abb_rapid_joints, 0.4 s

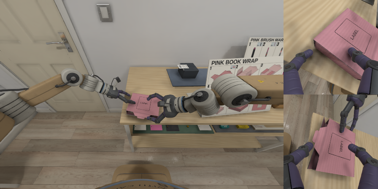R joints 96 40 -100 130 -34 -24 157, 384 -38 89, 36 68 -64, 88 -2 47, 77, tips 0 -47 146, 0 47 146. L joints 72 32 -70 81 -54 11 165, 496 68 36, 15 -76 -64, -88 -40 27, 77, tips 0 46 147, 0 -48 147. Torso joints 399. Base. Head 0 46. Camera 112 -1 469, 69 0 -72, 0 -100 0
T_ROB_R: MoveAbsJ [95.6,40.0,-100.3,130.1,-34.0,-23.7,157.0], vmax, fine, tool0;
T_ROB_R: g_MoveTo 76.6;
T_ROB_R: Set_thumb [0.0,-46.5,145.5];
T_ROB_R: Set_index [0.0,46.6,146.2];
T_ROB_L: MoveAbsJ [72.2,32.3,-70.0,81.3,-53.7,10.5,165.3], vmax, fine, tool0;
T_ROB_L: g_MoveTo 77.1;
T_ROB_L: Set_thumb [0.0,46.2,146.6];
T_ROB_L: Set_index [0.0,-47.5,146.6];
Set_torso [398.9];
Set_base [0.0,0.0,0.0];
Set_head [-0.1,45.9];

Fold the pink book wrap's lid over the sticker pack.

T_ROB_R: MoveAbsJ [95.1,31.8,-99.3,126.3,-36.0,-25.3,162.2], vmax, fine, tool0;
T_ROB_R: g_MoveTo 62.2;
T_ROB_R: Set_thumb [0.0,-41.2,142.1];
T_ROB_R: Set_index [0.0,41.4,142.5];
T_ROB_L: MoveAbsJ [71.3,33.3,-70.1,84.2,-53.2,8.0,165.5], vmax, fine, tool0;
T_ROB_L: g_MoveTo 71.5;
T_ROB_L: Set_thumb [0.0,41.1,146.5];
T_ROB_L: Set_index [0.0,-47.5,146.5];
Set_base [0.3,-0.2,0.0];
Set_head [0.1,45.9];
